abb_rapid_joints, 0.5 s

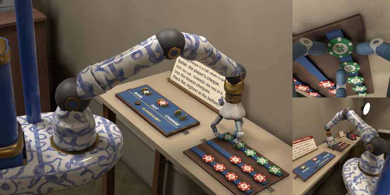R joints 11 53 20 75 -33 59 51, 626 -41 12, -1 -20 -98, 86 -50 9, 52, tips 0 -34 135, 29 17 135, -30 17 135. Torso joints 530. Base. Camera -102 -1145 912, 29 82 -50, 95 -30 5
MoveAbsJ [11.1,53.4,20.4,74.9,-32.8,58.8,50.7], vmax, fine, tool0;
g_MoveTo 51.9;
Set_thumb [0.0,-33.7,134.7];
Set_index [29.4,17.0,134.9];
Set_middle [-29.6,17.1,134.8];
Set_torso [530.4];
Set_base [0.0,0.0,0.0];

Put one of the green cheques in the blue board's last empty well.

MoveAbsJ [11.1,53.5,20.3,75.2,-32.8,58.4,50.8], vmax, fine, tool0;
g_MoveTo 41.4;
Set_thumb [0.0,-28.7,132.7];
Set_index [25.4,14.0,132.9];
Set_middle [-24.6,14.1,132.8];
Set_base [0.0,0.1,0.0];
